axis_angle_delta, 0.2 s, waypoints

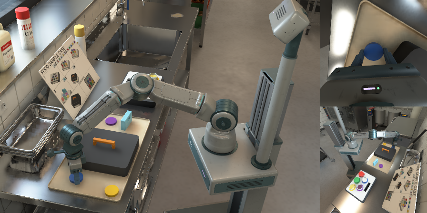R 707 52 25, 1 1 -100, 10 -100 -1, 56. Base. Camera 653 1225 1217, -20 -79 -58, -98 21 4

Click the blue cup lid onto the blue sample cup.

position: -0.4 -0.6 4.6; gripper: 4.6
base: 0.0 0.0 0.0
